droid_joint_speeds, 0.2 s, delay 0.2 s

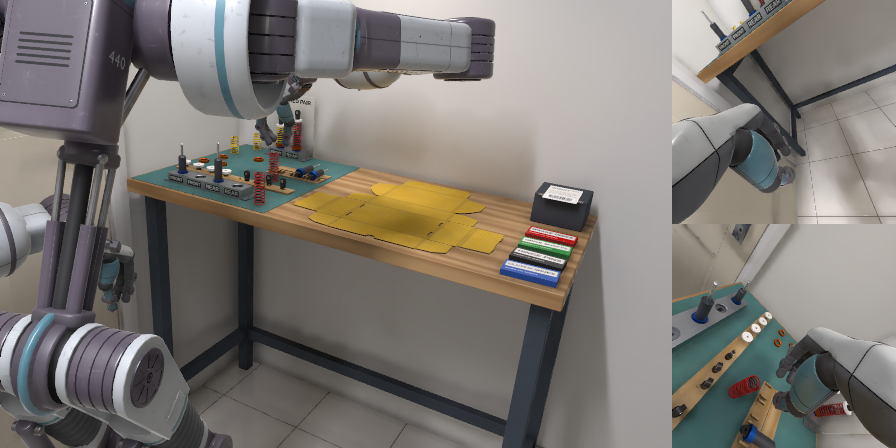R joints 110 42 -97 100 83 -42 -19, 763 -46 960, 24 -6 -97, 27 96 0, 24, tips 22 36 154, 34 80 155, 9 81 154. L joints -22 25 -17 141 -16 -58 36, 273 169 688, 0 0 -100, -100 0 0, 20, tips 22 -38 153, 30 -78 154, 6 -78 154. Torso joints 473. Base. Camera -753 -479 1333, 92 16 -36, 19 -98 6

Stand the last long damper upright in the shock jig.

[-0.16, -0.19, 0.22, -0.92, 0.91, -0.64, -0.73, 0.80, 0.000, 0.000, 0.000, 0.000, 0.000, 0.000, 0.000, 0.000, 0.000, 0.00, 0.00, 0.00, 0.00, 0.01, 0.00, 0.00, 0.83, 0.000, 0.000, 0.000, 0.000, 0.000, 0.000, 0.000, 0.000, 0.000, 0.000, 0.000, 0.000, 0.00]
